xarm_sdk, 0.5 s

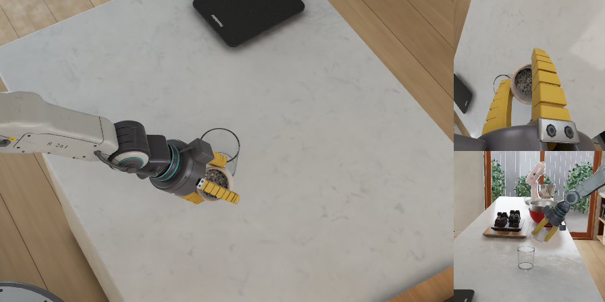R 593 -164 1050, 58 -18 -79, -60 -75 -27, 64. Camera 267 -681 2196, 28 43 -86, 86 -51 2
arm.set_servo_cartesian([592.8, -164.4, 1050.1, -161.2, -33.2, -49.1])
arm.set_gripper_position(540)

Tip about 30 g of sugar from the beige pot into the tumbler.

arm.set_servo_cartesian([623.9, -129.8, 1066.9, -145.3, -25.8, -70.7])
arm.set_gripper_position(458)
